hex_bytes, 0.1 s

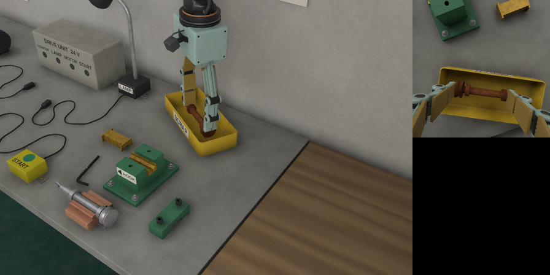R -11 614 876, -1 100 0, -44 0 90, 110. Camera 1482, 1 62 78, 100 -1 0

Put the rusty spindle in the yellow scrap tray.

7FF80083D80080080067A
